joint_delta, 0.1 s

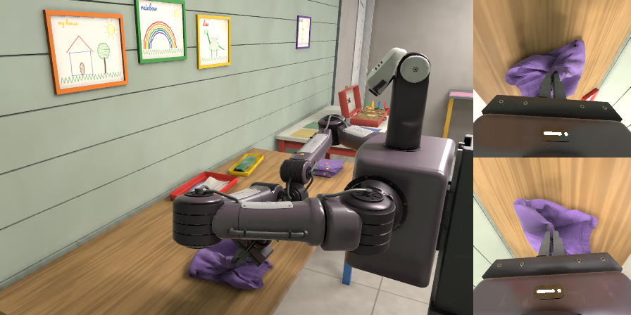R joints 94 36 -107 126 -63 -40 81, 455 -59 860, 56 16 -81, -82 -1 -57, 4. L joints 92 35 -105 128 -68 -42 85, 444 57 861, 57 -15 -81, 82 0 58, 5. Torso joints 661. Base. Camera -55 885 1486, 49 -81 -31, -85 -52 0

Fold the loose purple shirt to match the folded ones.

R487494460521529427505496 L474489471516516426513495 B500500500
